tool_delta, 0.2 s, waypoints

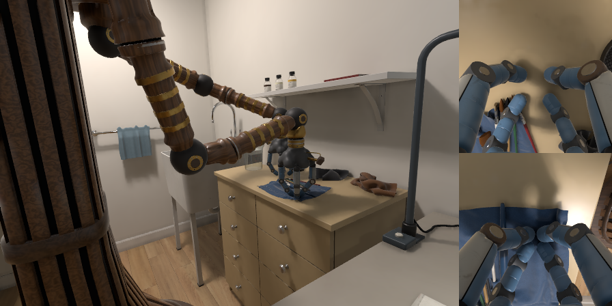R 237 329 847, 0 100 0, -97 0 26, 12, tips 0 -15 179, 16 0 178, 0 16 179, -15 0 179. L 248 326 1132, 3 100 7, 26 -7 96, 43, tips 0 30 179, 30 0 179, 0 -33 180, -30 0 179. Base. Camera 494, -1 18 98, 100 7 0

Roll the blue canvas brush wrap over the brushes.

R502499502501499500501t500498501i500499501m500499501r500500500 L500500501500500500501t500500500i500500500m500499501r500500500 B501500500
